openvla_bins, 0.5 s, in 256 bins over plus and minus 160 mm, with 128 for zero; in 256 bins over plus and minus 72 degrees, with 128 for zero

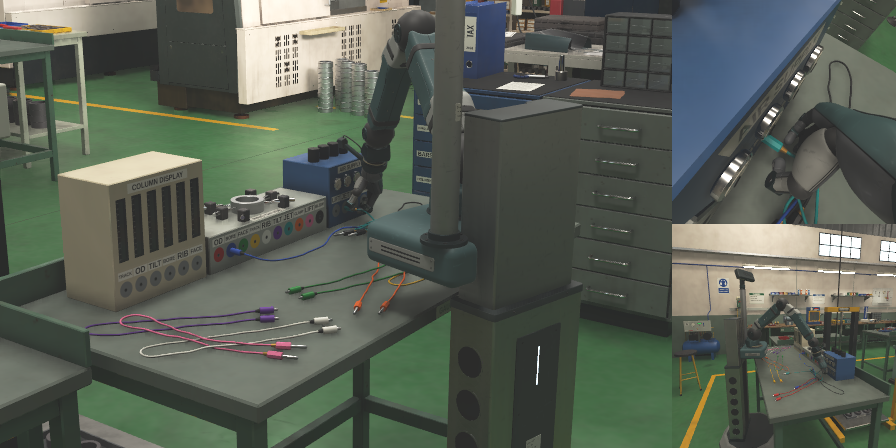R 47 -26 2695, -49 87 6, 48 21 85, 14, tips 17 27 106, 17 67 107, 6 44 73. Base. Camera 767, 0 -96 -28

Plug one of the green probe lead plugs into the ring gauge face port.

151 102 115 129 128 126 35 128 128 128 128 127 128 128 128 128 128 128 128
